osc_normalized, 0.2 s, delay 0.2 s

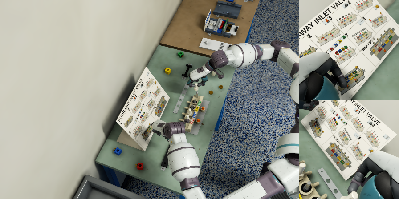R 669 -229 148, 6 0 -100, 90 44 5, 2, tips 24 42 132, 27 72 135, 9 56 79. L 736 166 133, 0 0 -100, -94 34 0, 27, tips 24 -25 133, 25 -92 135, 8 -54 93. Base. Camera 334 975 1772, 28 -50 -82, -91 -40 -7

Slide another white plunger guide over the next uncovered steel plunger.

[-0.031, 0.194, -0.085, 0.005, 0.005, 0.081, 1.00, 0.000, 0.000, 0.000, 0.000, 0.000, 0.000, 0.000, 0.000, 0.000, 0.000, 0.000, 0.000, 0.000, 0.000, 0.000, 0.53, 0.000, 0.000, 0.000, 0.000, 0.000, 0.000, 0.000, 0.000, 0.000, 0.000, 0.000, 0.000]
